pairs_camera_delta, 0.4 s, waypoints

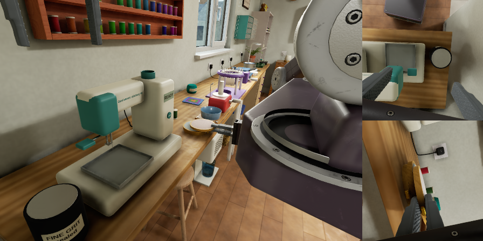R 160 34 919, -88 -18 43, -1 -92 -40, 12. L -209 -147 336, -4 91 42, -63 30 -71, 110. Camera 444, 4 -91 -42

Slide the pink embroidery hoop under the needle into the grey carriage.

R: position x=-1 y=-3 z=-5 rotation rx=+0.1 ry=-0.1 rz=-0.3 grip=-12 | L: position x=-1 y=+3 z=+3 rotation rx=+0.1 ry=+1.0 rz=+0.8
